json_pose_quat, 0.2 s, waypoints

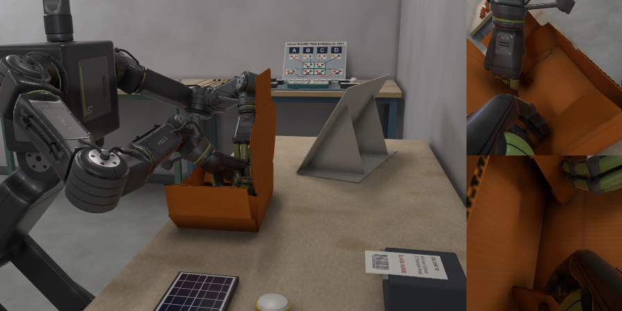R 471 -100 41, 45 -43 -78, 62 78 -7, 0, tips 17 36 107, 20 49 108, 6 46 62, -10 43 56, -22 41 51. L 444 108 76, 4 8 -100, 1 100 8, 37, tips 15 -21 124, 20 -72 125, 5 -73 124, -13 -66 121, -28 -72 110. Base. Camera 629 -1134 434, -16 95 -25, 99 16 -2
{"right": {"position": [0.471, -0.100, 0.041], "rotation": [0.302, 0.302, 0.893, -0.141], "gripper": 0.000, "thumb": [0.017, 0.036, 0.107], "index": [0.020, 0.049, 0.108], "middle": [0.006, 0.046, 0.062], "ring": [-0.010, 0.043, 0.056], "little": [-0.022, 0.041, 0.051]}, "left": {"position": [0.444, 0.108, 0.076], "rotation": [0.017, 0.007, 0.999, 0.038], "gripper": 0.037, "thumb": [0.015, -0.021, 0.124], "index": [0.020, -0.072, 0.125], "middle": [0.005, -0.073, 0.124], "ring": [-0.013, -0.066, 0.121], "little": [-0.028, -0.072, 0.110]}, "base": [0.000, 0.000, 0.000]}

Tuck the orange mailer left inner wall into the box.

{"right": {"position": [0.470, -0.098, 0.038], "rotation": [0.301, 0.299, 0.894, -0.141], "thumb": [0.020, 0.057, 0.092], "index": [0.023, 0.031, 0.092], "middle": [0.006, 0.045, 0.063], "ring": [-0.010, 0.043, 0.055], "little": [-0.021, 0.041, 0.051]}, "left": {"position": [0.444, 0.109, 0.069], "rotation": [0.014, 0.008, 0.999, 0.047], "gripper": 0.022, "thumb": [0.016, -0.033, 0.122], "index": [0.021, -0.067, 0.124], "middle": [0.004, -0.070, 0.124], "ring": [-0.013, -0.069, 0.122], "little": [-0.028, -0.073, 0.110]}, "base": [0.000, 0.000, 0.001]}
